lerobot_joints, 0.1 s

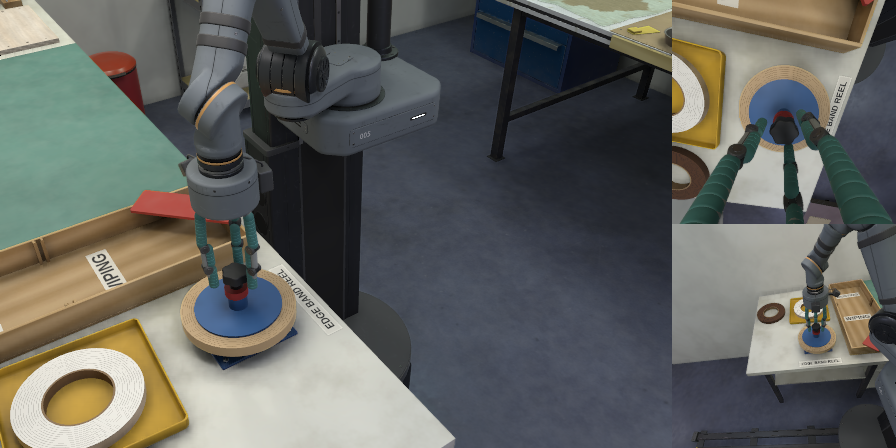R joints 71 -20 21 125 -9 39 -115, 296 -379 122, 1 0 -100, -80 60 0, 54. Torso joints 739. Base. Camera 1052 -700 833, -66 45 -61, 56 83 0
{"j1.pos": 71.2, "j2.pos": -19.7, "j3.pos": 21.1, "j4.pos": 125.0, "j5.pos": -9.5, "j6.pos": 39.1, "j7.pos": -115.4, "grip.pos": 42, "t1.pos": 739.0, "forward.pos": 0.0, "left.pos": 0.0, "turn_left.pos": 0.0}

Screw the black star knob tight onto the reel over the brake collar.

{"j1.pos": 74.6, "j2.pos": -24.8, "j3.pos": 21.3, "j4.pos": 124.8, "j5.pos": -9.7, "j6.pos": 38.6, "j7.pos": -139.7, "grip.pos": 22, "t1.pos": 739.1, "forward.pos": 0.0, "left.pos": 0.0, "turn_left.pos": 0.0}
